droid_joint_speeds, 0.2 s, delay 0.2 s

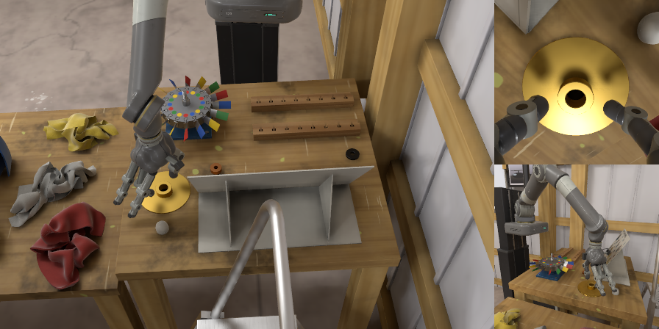R joints 27 55 17 83 -33 53 20, 669 -175 52, 0 0 -100, 79 -61 0, 60, tips 0 -43 176, 30 125 157, 0 40 178, -30 123 158. Torso joints 860. Base. Camera 1544 160 1217, -63 -7 -77, -8 100 -3

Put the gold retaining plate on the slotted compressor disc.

[-0.01, 0.07, -0.02, -0.03, 0.00, -0.05, 0.02, 0.61, 0.000, 0.000, 0.000, 0.000, 0.000, 0.000, 0.000, 0.000, 0.000, 0.000, 0.000, 0.000, 0.000, 0.000, 0.000, 0.00]
